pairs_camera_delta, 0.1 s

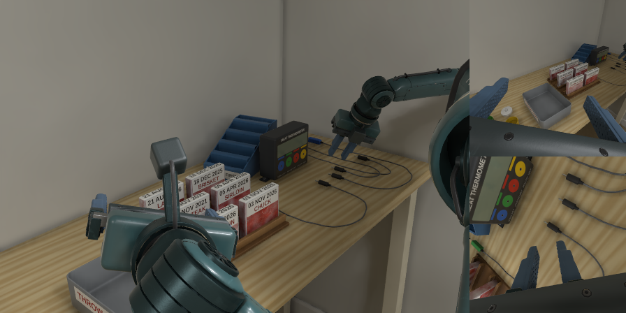R 276 -10 1299, -31 68 66, 95 27 17, 27. L -85 62 532, -25 -16 95, 95 16 28, 110. Base. Camera 620, -3 -92 -39

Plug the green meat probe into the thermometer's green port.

R: position x=+0 y=+9 z=+9 rotation rx=+2.3 ry=-6.2 rz=-6.2 | base forward=+0 left=+0 turn_left=+0.0
